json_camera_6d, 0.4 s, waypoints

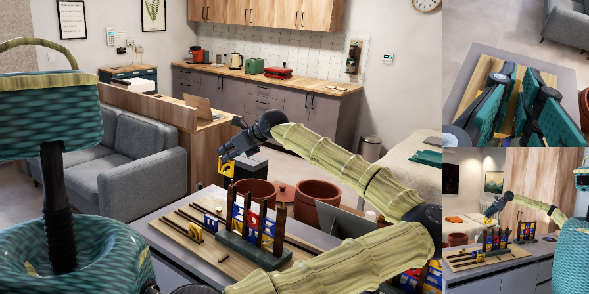R 15 22 1259, -60 38 71, 68 -24 70, 11. Base. Camera 821, 4 -93 -36
{"arm": {"position": [0.015, 0.022, 1.259], "rotation": [-0.435, -0.893, 0.115, 0.676, -0.239, 0.697], "gripper": 0.011}, "base": [0.000, 0.000, 0.000]}

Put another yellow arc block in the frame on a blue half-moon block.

{"arm": {"position": [0.062, 0.056, 1.265], "rotation": [-0.436, -0.892, 0.115, 0.673, -0.239, 0.700], "gripper": 0.000}, "base": [0.000, 0.000, 0.000]}
